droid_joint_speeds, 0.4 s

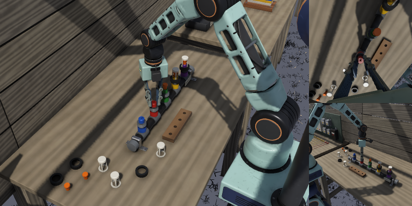R joints 2 31 -13 106 10 44 22, 496 -103 122, 0 0 -100, -69 -73 0, 21. Torso joints 416. Base. Camera -74 765 1004, 41 -63 -65, -84 -54 -1

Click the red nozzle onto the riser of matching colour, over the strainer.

[0.02, 0.09, 0.02, 0.00, 0.02, -0.08, -0.02, 1.00, -0.001, 0.000, 0.000, 0.000]
